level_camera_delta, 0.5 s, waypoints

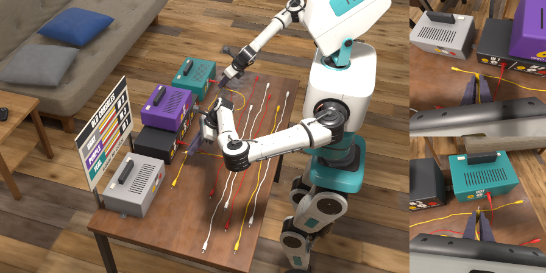R 75 1254 1645, -39 86 32, 62 0 78, 11. L -66 1252 1201, -51 86 -4, -7 0 100, 11. Base. Camera 1343, 0 70 72, 100 1 0

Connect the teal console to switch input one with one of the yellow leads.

R474528504500462500489 L476528512500540501489 B500500500
